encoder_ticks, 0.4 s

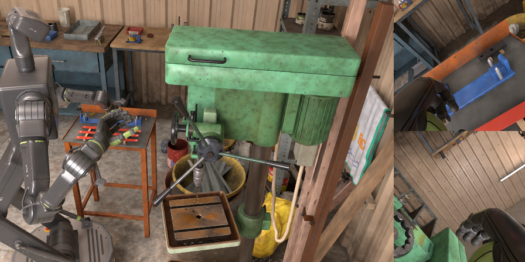R joints -5 42 61 117 -52 76 39, 352 -406 1237, 94 19 27, -16 98 -12, 60, tips 15 9 124, 21 84 125, 4 84 125, -12 85 122, -27 87 109. L joints -6 44 -18 119 2 -96 99, 359 379 786, 8 -3 -100, -36 -93 0, 15, tips 17 -26 107, 17 -68 108, 6 -44 74, -10 -40 66, -21 -39 60. Torso joints 446. Base. Camera 230 -1418 1864, 27 80 -54, 95 -29 4
1993,2525,2744,3379,1458,2914,2497,60,15,9,124,21,84,125,4,84,125,-12,85,122,-27,87,109,1985,2553,1844,3398,2069,953,3177,15,17,-26,107,17,-68,108,6,-44,74,-10,-40,66,-21,-39,60,446,0,0,2048

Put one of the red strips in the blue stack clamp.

1994,2526,2744,3378,1459,2914,2497,60,15,10,124,21,83,125,4,84,125,-12,84,122,-27,87,109,1925,2567,1840,3396,2050,999,3217,15,17,-26,107,16,-68,108,6,-44,74,-10,-40,66,-21,-39,60,446,0,0,2048
